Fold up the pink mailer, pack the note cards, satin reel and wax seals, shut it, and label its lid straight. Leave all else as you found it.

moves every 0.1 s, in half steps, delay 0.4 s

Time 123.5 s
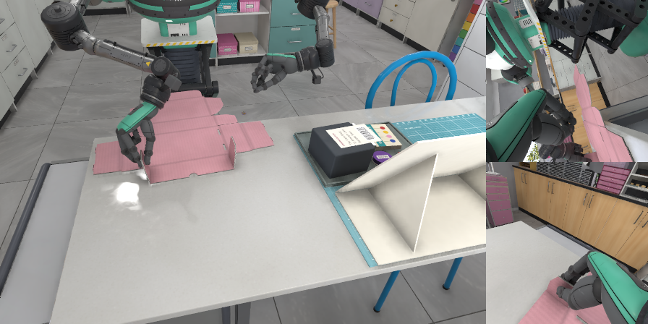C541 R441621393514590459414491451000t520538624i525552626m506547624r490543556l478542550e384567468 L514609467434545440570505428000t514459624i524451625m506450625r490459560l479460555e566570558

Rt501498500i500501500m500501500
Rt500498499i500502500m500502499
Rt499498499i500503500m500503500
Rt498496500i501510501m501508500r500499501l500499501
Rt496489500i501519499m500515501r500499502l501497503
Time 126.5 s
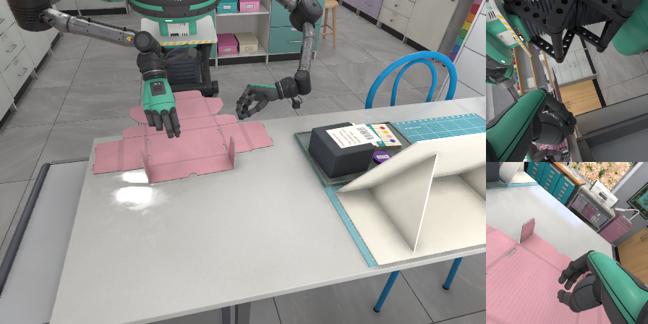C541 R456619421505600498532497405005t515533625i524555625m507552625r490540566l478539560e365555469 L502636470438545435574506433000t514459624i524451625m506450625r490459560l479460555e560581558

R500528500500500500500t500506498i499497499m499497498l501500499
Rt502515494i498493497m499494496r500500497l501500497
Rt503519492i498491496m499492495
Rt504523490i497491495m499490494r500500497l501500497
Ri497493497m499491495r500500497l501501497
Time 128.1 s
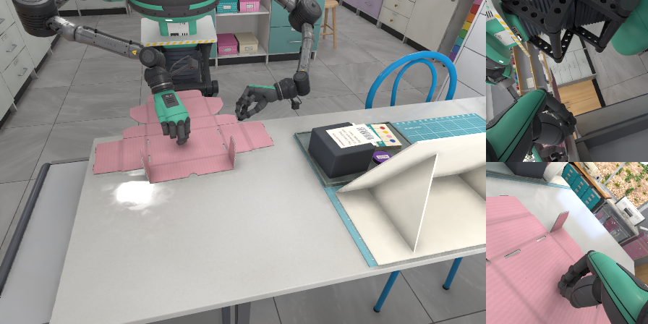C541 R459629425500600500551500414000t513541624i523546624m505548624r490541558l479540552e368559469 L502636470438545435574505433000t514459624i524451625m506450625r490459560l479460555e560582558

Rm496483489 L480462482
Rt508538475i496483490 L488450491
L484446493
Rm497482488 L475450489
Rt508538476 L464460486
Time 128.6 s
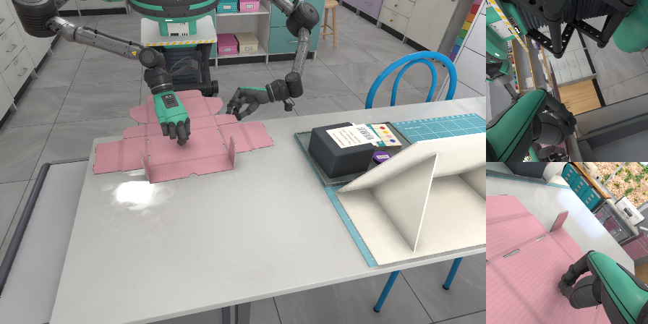C541 R459629424500600500551500414000t514544622i522546623m507548623r490543556l478542551e368559469 L494633463438546436573505432000t514459624i524451625m506450625r490459560l479460555e558584552

Rt508539476i495483491 L454470485
L448482482
L445496482
L448514482
L454526485
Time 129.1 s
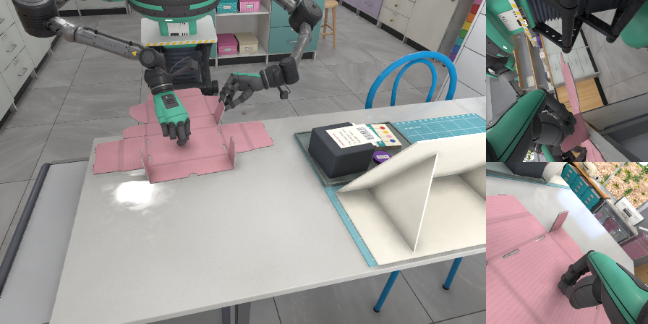C541 R459629424500600499551499414000t514544622i522546623m506548623r490543556l478542551e368559469 L488622462438546436573505432000t514459624i524451625m506450625r490459560l479460555e559582551

R498516501 L463534489
R498512501 L473532493
R500496500e501492497 L484518500
R500470500500500500500t506531482i496487493m498485491e495478496 L493496511
R495444499493492500500t505529483i496487493 L497478523504496502500
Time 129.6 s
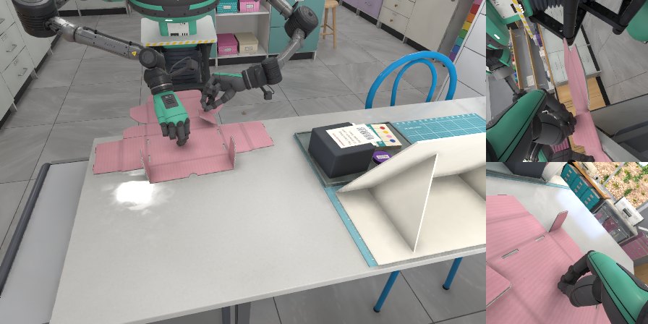C541 R459629424500600499551499414000t514546622i523545623m506548624r490543556l478542551e368559469 L474622458438546436573505432000t514459624i524451625m506450625r490459560l479460555e554587545

R484428500479482501500t505528484m498486491r500500501l501499501 L498460529508492509500
R469436499463468501500t505528485i496486493m498486491 L495458524518482522500
R455456499447452501500t506530483i496484492m498485491 L495466508531470537500
R445474498436440505500 L495476491544460551500
R439484499432436510500t505529483i495486492 L494482482552452557500
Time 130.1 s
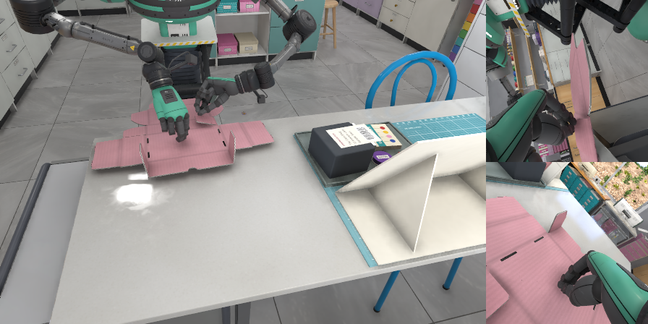C541 R459622424500600496554497416000t514546622i522548625m506549624r490543556l478542551e364554469 L470623460439546436575508434000t514459624i524451625m506450625r490459560l479460555e555587547

R430482495433436512500t504524487i496488494m499487492r500501498l500501498 L494486478556450562500
R419480492440438512500t503518490i497491496m499491494 L496486477558450566500
R406480491447438508500t502514492i499493497m499493496r500501498 L495486475558450563500
R395484492458438504500t501507496i501495498m500496498r500501498l500501498 L493482469556448560500
R391500504464434503500t500498500i501501501m500500501r500501498 L491482457555442546500
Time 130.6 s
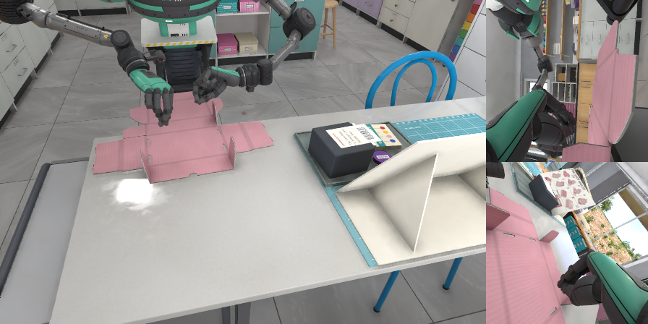C541 R446611422508585448586467461000t515547622i524547624m506549624r490543557l479541552e341554483 L469615460442546433578556471000t514459624i524451625m506450625r490459560l479460555e553592557

R400518524468428501500t500496500i500503501m501502501r500500499l500500501 L488484440557438526500
R418536542469426502500i500502501m500501501r500499502l501499503 L484490430558444503500
R438544548470430504500r500498504l501498504 L487504427557456482500e508482384
R453548551473430505500r500498504l501498503 L492516428559468470500e487482368
R460556554474426506500t500506498i499496498m500497498r500499504l501499503 L490524429571474467500e462480350
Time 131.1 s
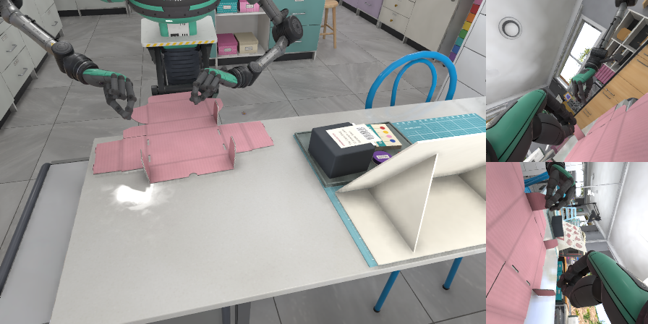C541 R422607422542559431591469528000t514544622i525549625m504550625r490544554l478543549e325554502 L468611451450554432538584539000t514459624i524451625m506450625r490459560l479460555e545600562

R461566551475424508500t502522490i496488494m499489493 L488526428578476468500e438468337
R468580540482438508500t504530484i495485492m499485490r500501499l500501499 L489528439574478472500
R479586527490458506500t503520491i496491496m501491495 L491530454562478479500
R491582517497478502500t501505498i499496499m501497499r500501497 L496538474540484488500
R500566507t500495501i502499500m501500501r500501498l500501498 L498542489519492493500
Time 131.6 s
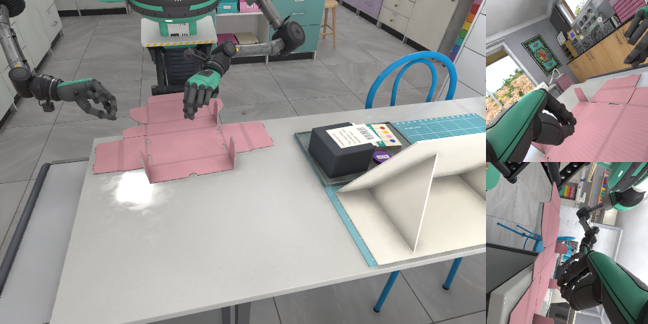C541 R410616435575546453559485580000t514542622i525550626m504550625r490542559l479540553e326557501 L466615434482588456527547584000t514459624i524451625m506450625r490459560l479460555e542596535

R502540503501498502500t499489503i502503501m502504502r500501498 L502546496
R501516502r500500499l500500499 L502544499
Ri501502501r500499501l501499501 L500530500
R499502498t497491503r500499503l501499502 L501528502t503482493i498508497m499508496r500500501l500500501
Rr500499503l501499503 Lt506468483i495515492m499515491r500499500l501500500
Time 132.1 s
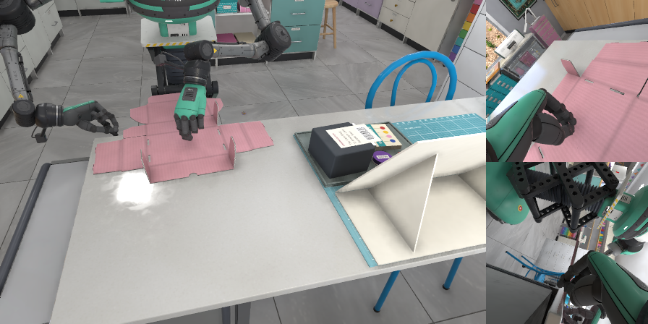C541 R405637443586545476529494595000t515551618i525548625m504547624r490543557l478542552e336567492 L465626425500600501517499599000t514459624i524451625m506450625r490459560l479460555e526591512

Rt496491502i501501500 L503528501t506467483r500499499l500500499
Rm500503502 Lt506467482m499514491r500499498
Rr500499501 Lt506468482r499499498l500499498
R500502493t496492502i501503501 Lt506468482i495511494m499515491r499500498
R499502491 Lt506467481i495512493m498515490
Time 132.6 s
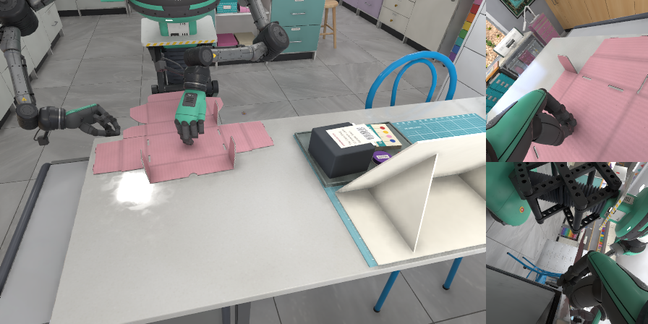C541 R405638443586545476529495596000t515550618i526550626m505547624r490542559l479541554e336567492 L465628425500600500517500599000t513458623i523455624m505452624r490459561l479460555e526592512

R499502491i502504501 Lt506466480i495513493r500500499l500500499
Rt495492502 L501526497i495514492m498516489
Lt507465478i496516491r500499499
Lt507464478m498517489
R507502496 Lt507463477i495516491
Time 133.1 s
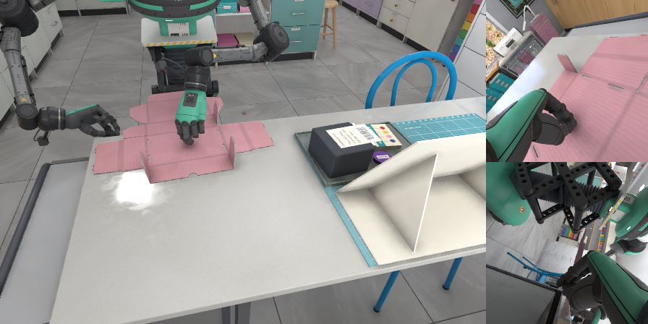C541 R405638443586545476529495596000t515548618i526549625m505546624r490541560l479541554e336567492 L465628425500600500517500599000t514456623i523454624m506452624r490458558l478459553e526592512

R533502497500498500500t495482503i502505501m500507503r500499506l500498505 Lm498517488r500500499l500499499
R558498496t495485503 Lt508463476i495517491m498518488
R555486495t495485503l500499504
R536470495t499494502i501504501m500501501
R522456494t500496502i500503501
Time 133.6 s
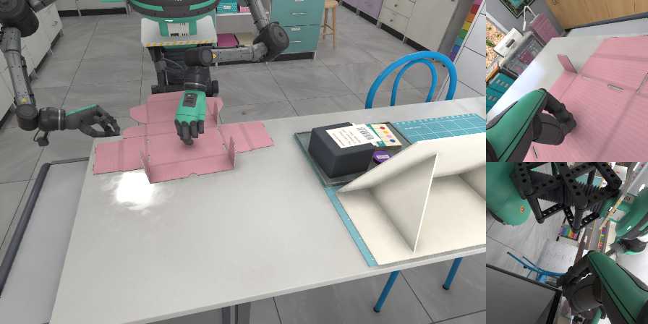C541 R407638442586545477529495596000t515546618i526549625m505546624r491541562l479540555e337568491 L465628425500600499517501599000t514454622i523455623m506453624r490457557l478459552e526592512

R518446494t499497503m501499500 Lr500499499
R521446499t500499502i500502500m501499499
R529452506t501501501i499500500
R540462509t502502501e496482498
R549476513i499499500
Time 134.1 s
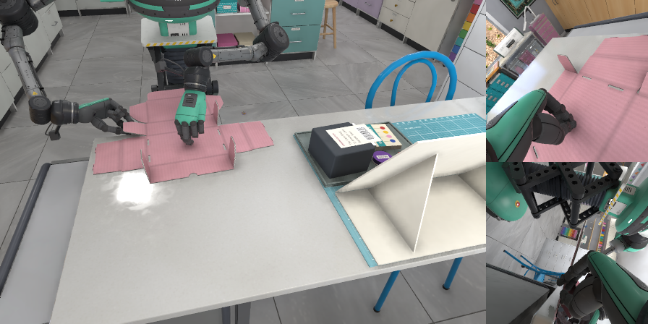C541 R417629442586546477529495596005t512532622i526552626m505553627r491540566l479539559e336565491 L465628425500600499517501599000t514454622i522456623m506453624r490457556l478458551e526592512

R554490512t501502501m501500500
R555504514t501503500
R551518512t501503500i499500500
R546530510t501504501i499500500
R535534507
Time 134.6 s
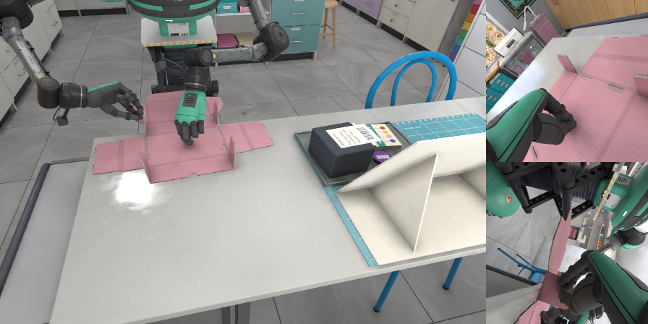C541 R426621445586546477528495596002t514533623i525552626m506551625r491540566l479539559e335562490 L465628425500600499517501599000t514454622i522456623m506453624r490457556l478458551e526592512

R522530506t501504501
R505510509t500506500
R495490515500500500500t501510497i499498499m499496498r500500499
R486470527t501505498i500501500m500498499r500500497l501500497
R479456531i500499499
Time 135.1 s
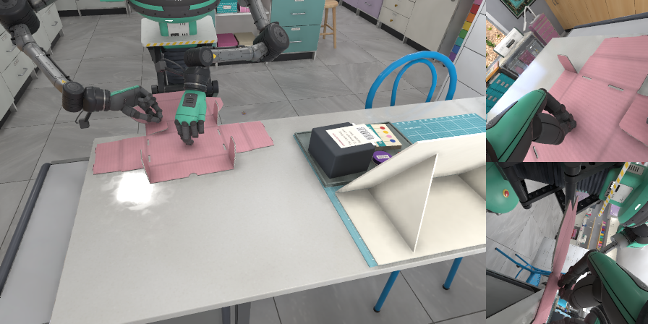C541 R438626448586546477528495596000t515538625i523549625m507551625r491540566l479539559e340566487 L465628425500600499517501599000t514454622i522456623m506453623r490457556l478458551e526592512

R483468522t501504498m500498499r500500497
Rt501504499i500498499r499501498l500501499
R501500497l500501499
Rr500501498l500501499
hold
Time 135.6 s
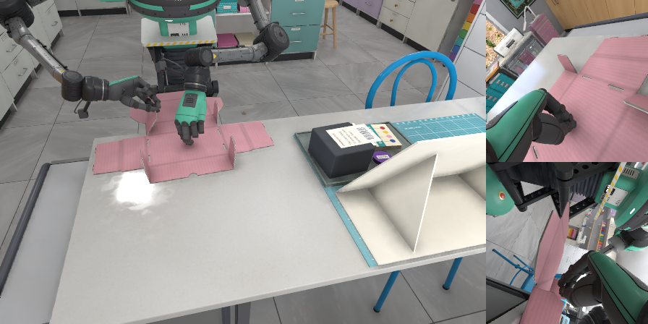C541 R435620455586546477528495596000t515541624i524550625m507550625r491540563l479539557e334562492 L465628425500600499517501599000t514454622i522456623m506453624r490457556l478458551e526592512

Rl500500499
hold
hold
hold
R505492488524534497500 L503490498503502498500t507467479i496512492m499514490r500501501
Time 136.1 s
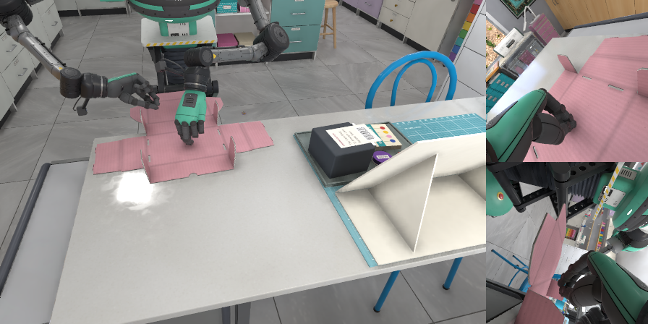C541 R435619455586545477528495596000t515541624i524550625m506550625r490541561l479540555e334562492 L465628425500600499517501599000t514454622i522456623m506453623r490457556l478458551e526592512

R510482478546566496500 L507458496502508496500t504487492i500497499m500501496r500502503l501502503
R510476473557580494500 L514438489499520491500t501512501i501484501m501485501r500501505l501502506
R511472475559582493500 L527442486497536483500t501522503i501481501m501483501r500502506l501502507
R517472474558584496500 L538458482496552477500m500485502r500501504
R521474469553582499500 L545472478495562473500i500490501m500491501r500500502l501501503
R527482475542574501500 L542482477495558473500r500500502l500500502e525460487
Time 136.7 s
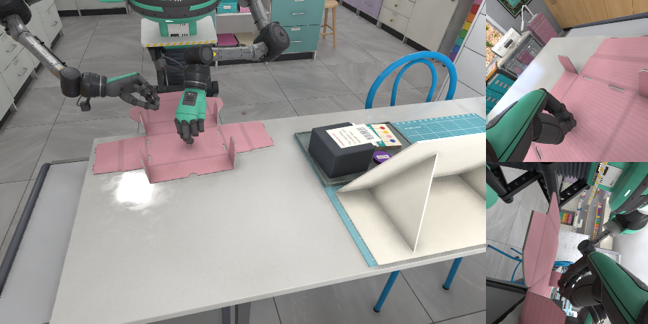C541 R436617451578550462555476580000t515541624i524550625m506550625r491541561l479540555e329561498 L466623424502600501521499598000t515452621i523451624m506449623r490458558l478459553e527589510

R529492483533566501500 L538484482494552478500r500500502l500500501
R532496488528562497500 L535484484493550481500r500500502
R539502491526568489500 L541484483491552480500r500500502
R545510494522574482500 L544482481489556481500
R543514498518576475500 L552486478485558483500r500501501
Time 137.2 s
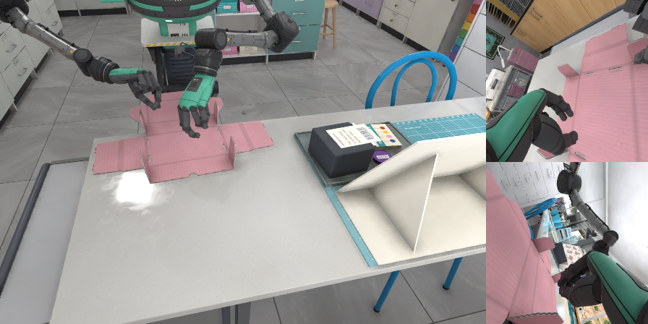C541 R440613444548569446587453516000t515541624i524550625m506550625r491541561l479540555e327561501 L476614419521597492559493580027t515474624i524432625m506432625r490459563l479461559e532580507

R538512498513572471500 L555492479482560485500
R523508500509554476500 L544498483485546490500
R510504501502528487500 L521498492492522495500
hold
hold
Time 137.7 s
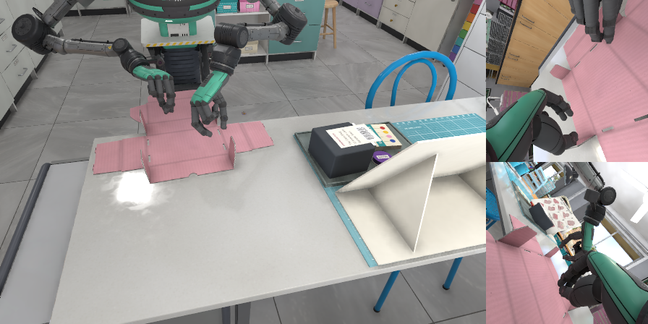C541 R451616442520579443568446449000t515541624i524550625m506550625r491541561l479540555e346595507 L488609413529590467591485540028t515474624i524432625m506432625r490460566l479461559e539574508

hold
hold
hold
R502498503 L498500504
R503498505
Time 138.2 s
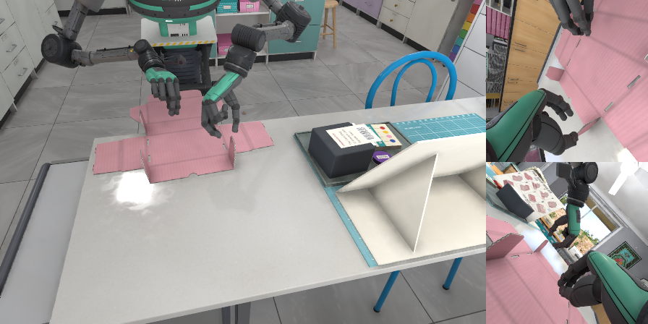C541 R453616442516579441553442438000t515541624i524550625m506550625r491541561l479540555e351601510 L492609411526587458595484526028t515474624i524432625m506432625r490460566l479461559e540574508

L499500503
hold
hold
L510522489t500497500i500503500m500503500
L518542480t500495500i500505500m500505500
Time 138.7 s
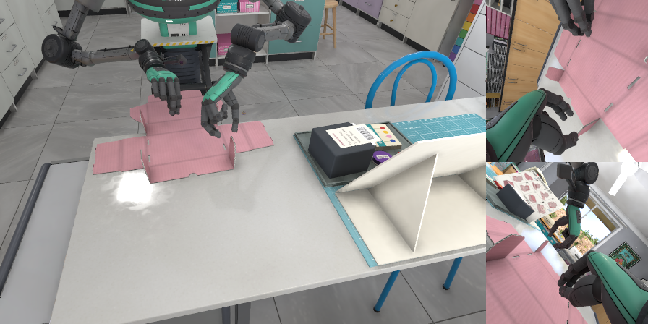C541 R454616442516579441553442438000t515541624i524550625m506550625r491541561l479540555e351601510 L492609411526587459595484526028t515474624i524432625m506432625r490460566l479461559e540574509

L520548479501500502500i500505500
L515538482t500496500i500505500m500505500
L507524489t500496500i500505500m500505500
L504512495i500505500m500505500
L502504499t499496500i500505500m500505500
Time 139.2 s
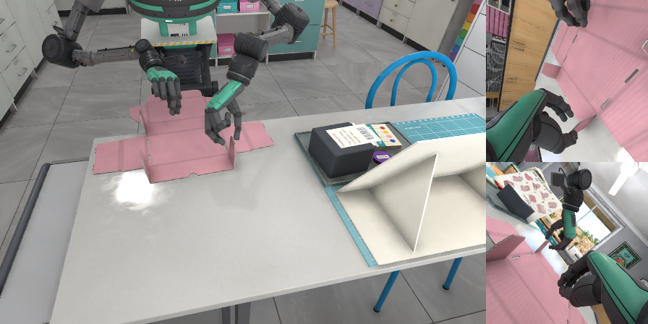C541 R454616442516579441553442438000t515541624i524550625m506550625r491541561l479540555e351601510 L494615409526587459595484526021t515471624i524435625m506435625r490460566l479461559e539575508

Lt499496500i500506500m500505500
Lt500496500i500506500m500505500
Lt500496500i500506500m500505500
Li500503500m500505500
R501502497 L502500499t502483494i498509496m499506496r500500499l500500499
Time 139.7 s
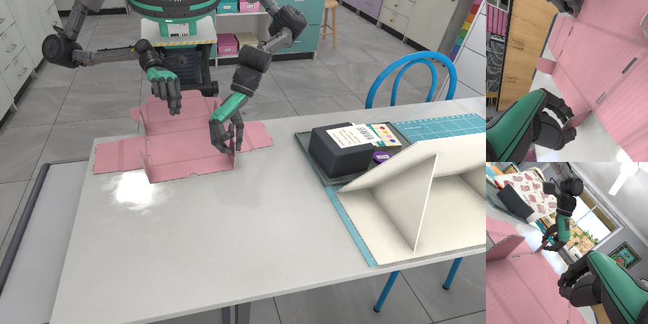C541 R454616442516579441553442438000t515541624i524550625m506550625r491541561l479540555e351601510 L496619407526587459595484526007t515465624i524443626m506443625r490460566l479461559e537576508

R502506485 L503500494t504467483i495516491m499513491r500500497l500500497
R506510471 L504500486t507457473i494522487m498517487l501500497
R509514453502498499500 L506500471t507460475i495522488m500518488r500500497
R510516446 L506500459i497523488r500500497l501499498
R507514454 L510498450m499519488l501499498
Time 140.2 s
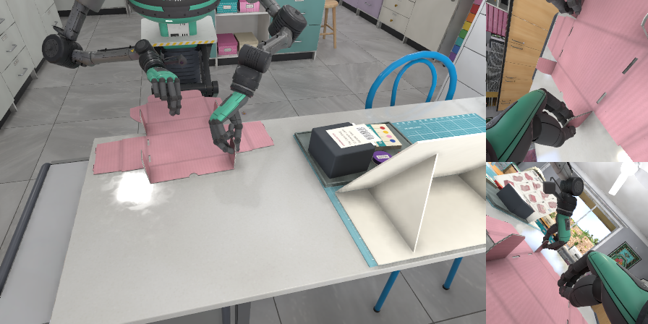C541 R454617441516579441553442438000t515541624i524550625m506550625r491541561l479540555e352601510 L496619406526587459595484526000t514461624i523447625m504448624r490460565l478461558e537576507

R505510474 L511498447t506462476r500500497l500500498
R502504487 L511498447r500500497l500500498
L510498450
L505498469i494522488r500499497l500499498
hold
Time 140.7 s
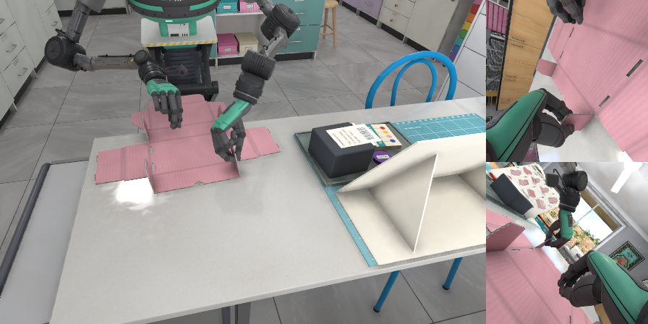C541 R456621430517579441553443438000t515541624i524550625m506550625r491541561l479540555e356601505 L499620395525588459595484526000t515459623i524448625m506448624r490460561l479460555e528573500

L502498499
Lr500499499l500499499
hold
hold
Lr499499499
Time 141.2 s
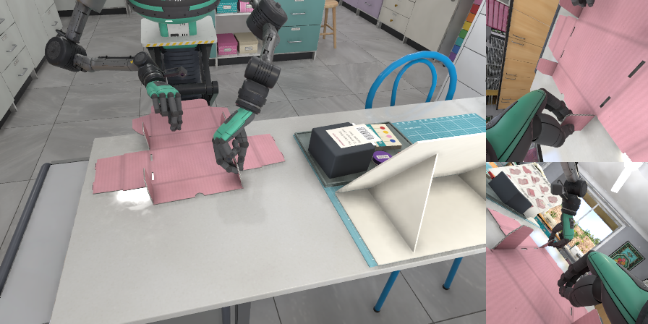C541 R456621429517579441553443438000t515541624i524550625m506550625r491541561l479540555e356601505 L500619389526588459595484526000t515459623i524448625m506448624r490459557l479459552e520568494

R498498501
hold
L500498500
R498500501
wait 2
R509520504
R516542504
R515548505 L499494503497500499500
R506540503 L497486506495500499500
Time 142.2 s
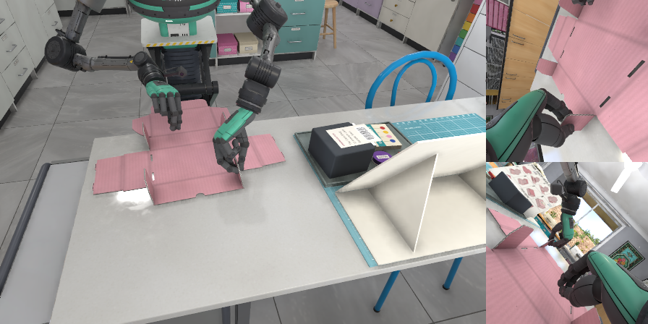C541 R456621430517579441553443438000t515541624i524550625m506550625r491541561l479540555e355601505 L500619388526587459595484526000t515459623i524448625m506448624r490458556l478458551e520568494

R501526502 L496474514492500498500
R500518500t502510496i498495498m499495497e503500501 L495464519487502498500e551510528
R500516500501502502500t504525488i496486494m498486492e502500499 L493458527484502496500
Rt507537476i494479489m498479486r499501498l500501499 L491454531484500496500
Rt508536475i493479489m497478486l500501498 L489454537483500494500
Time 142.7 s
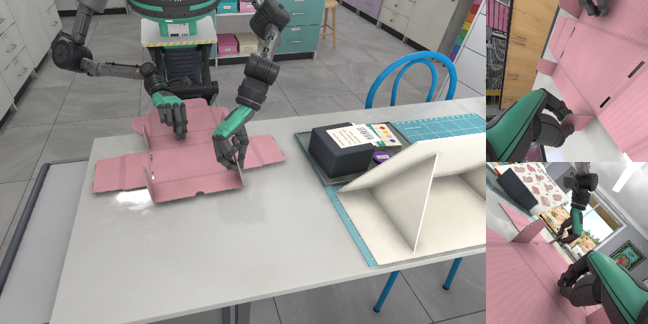C541 R458629431517579441553442438000t514543624i524550625m507551625r491541561l479540555e359605508 L500617389526586456595484526000t515459623i523448625m506448624r490458556l478458551e522569495

R499512498t506531479i492481490m497480488r500501497 L487452538481500495500
Rt505526485i494483492m498482490r500501498l500500498 L486458543481500495500
Rt504521489i495486494m498484492 L486460543481500495500
Rt503517492i496488495m499487494l501500500 L486466548481500495500m498518489r500499500
Rt503513494i497491496m499490495r500500501l501500501 L486468550482500497500
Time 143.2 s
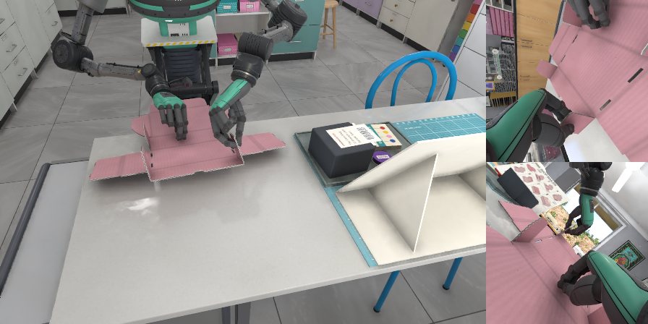C541 R459630431517579441553442438000t515549621i523547624m506550625r490542559l478541553e359605508 L498605396530576443595484528000t515459623i523448625m506448624r490458556l478458551e536572504

Rt502508497i498494498m499493496r500499502l501500502 L483474554484500496500
Rt502503499i499497498m500495497r500499503l500499502 L483478554483500494500
Rt500501500i497498499m499496498r500499503l500499502 L482484555483500494500
Rt501501500m500496498l500499502 L483490557484500496500
Rr500499502 L484496559484500496500
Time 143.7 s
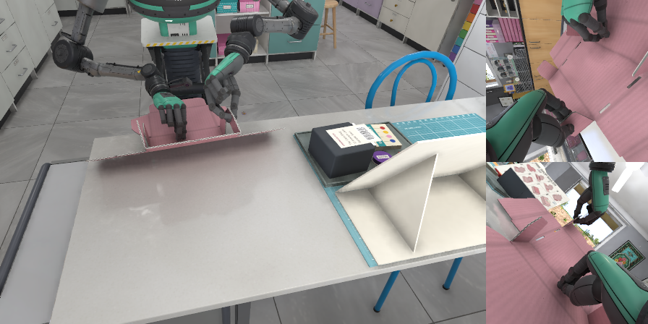C541 R458630431517579441553442438000t515546622i525546624m506549626r490542558l479541553e359605508 L495594408533562429594486532000t515459623i523447625m506448624r490457556l478458551e547574515

Ri499497499l501500502 L484500559485500495500i494524487m498517490
L484508559488500495500
Rr500500501 L483516557491500496500
L484524556491500496500
L486530555491500496500
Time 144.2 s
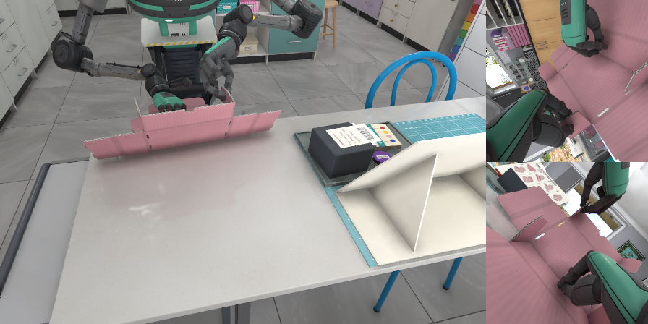C541 R458630431517579441553442438000t514547622i523547624m506551626r490541562l478540556e359605508 L491589422536546419593488534000t514459623i523447625m506449623r490457556l478458551e553577526

L487540549494498497500m498515492
L489548544494498497500
L493556532494498497500
L497562518494500497500
L502566499495500496500
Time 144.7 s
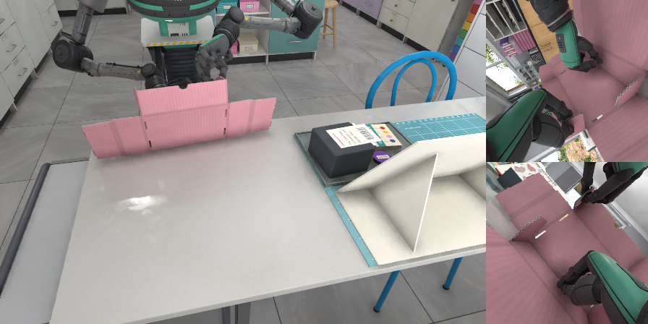C541 R458630431517579441553442438000t514547622i524547625m506551626r490541563l479540557e359605508 L486592439537533413593489535000t514460623i524447625m506450623r490457556l478458551e556582539

L504564486496498498500e487522510
L504546486499498498500e492514502
Le496506500
hold
Lt506460475m499513493
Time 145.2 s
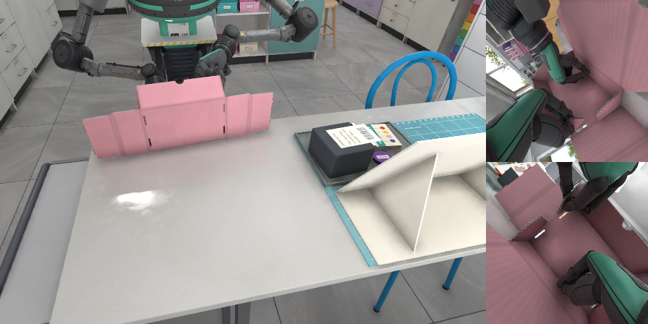C541 R458630431517579441553442438000t514547622i524547625m506551626r490541563l479540557e359605508 L485604443538525411593490536000t515461623i524448625m506450623r490457556l478458551e555588547

R496506498t501500500
R493486509505496504500t501492502i501505502m501504500r500500501
R489462528510490506500t501476503i501522503m501520501r500500502l500500502 L501514497
R480446553518490508500t501467502i501533501m501534501
R473448576526490512500t500471500i501528499m500526499r500500502e454458481
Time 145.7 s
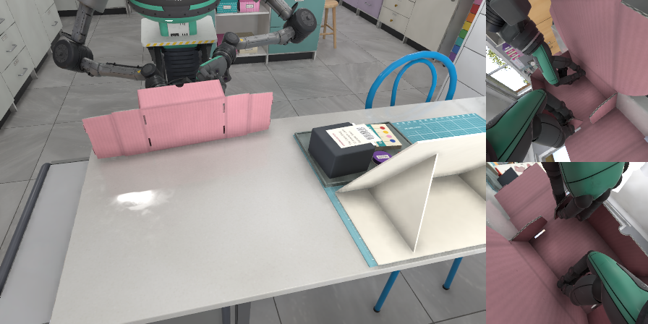C541 R458630431517579441553442438000t514547622i524547625m506551626r490541563l479540557e359605508 L485605442538524410593490536000t514461623i524448625m505450623r490457556l478458551e554589547

R473444581530488515500t500483499i498518498m499515498l500499501e460454472 Lm500511494
R479434571531484517500
R487416545531478517500
R495400524528474516500
R502392503524470514500
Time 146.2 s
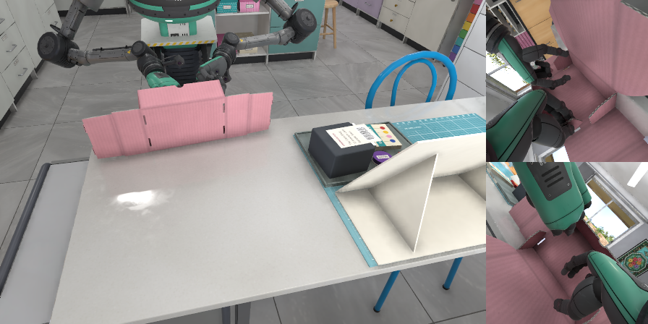C541 R453618446514589457562458434053t515512624i525580626m507582626r490541565l479539559e349596504 L485605442538524410593490537000t514461623i524448625m505450623r490457556l478458551e554589547

R510392489523470512500
R523406468518476508500
R536426446513478506500
R540456434509474504500
R540476430508464505500
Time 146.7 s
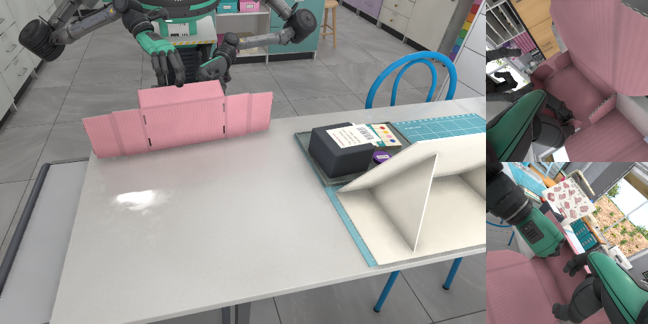C541 R452596453509597479578479441058t515510624i523583626m506584625r490541566l479539560e349586492 L485605442538524410593491536000t515461623i524448625m508450624r490457556l478458551e554589547

R530494436506448506500
R520500444509434507500
R516504449509426507500
R515504454508428505500 Lt507459475m496513493
R511504472505454501500
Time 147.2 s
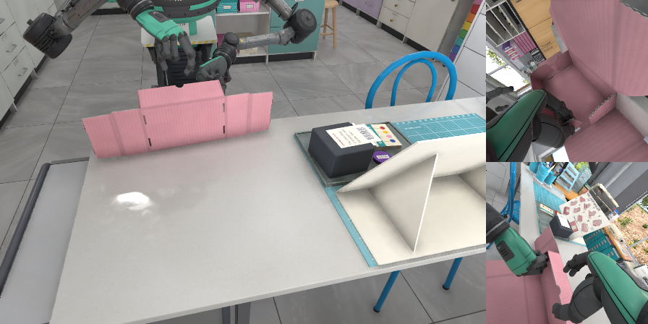C541 R461582438507599491592490463058t515510624i523583626m506584625r490541566l479539560e364577477 L485605442538524410593490536000t515461623i524448625m508450623r490457556l478458551e554589547

R503502489503482501500
hold
hold
hold
hold
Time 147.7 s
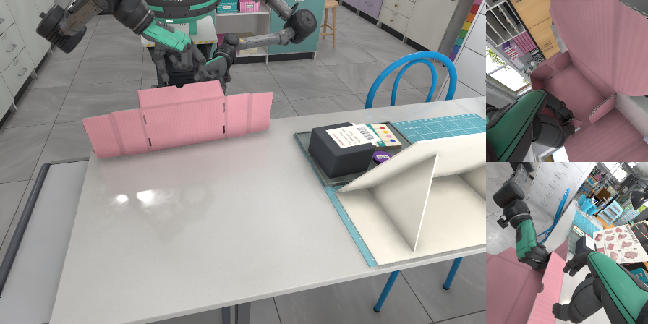C541 R464583428505600502599494514058t515510624i523583626m506584625r490541566l479539560e379570469 L486605442538524410593491536000t515461624i524448625m508450624r490457556l478458551e554589547

R501502497
R500504496
hold
hold
hold
R501518502500502500500 L502512496
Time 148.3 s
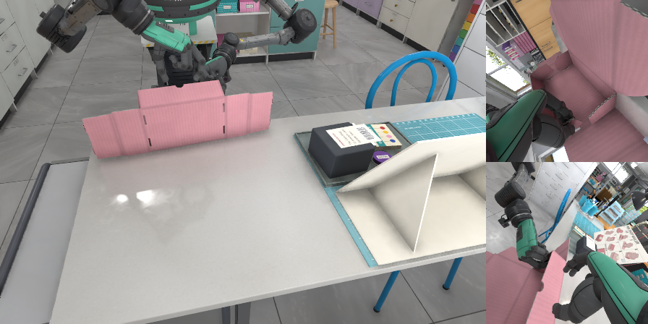C541 R464583428505600501599495514058t515510624i523583626m506584625r490541566l479539560e380569469 L485605442538524410593491536000t515461624i524448625m508450624r490457556l478458551e554589547

R502534503 L501512495
R500540504500502500500 L502512492
R501536502
R502534499 L503512494
R501532497 L503512494
R500536496500500500500
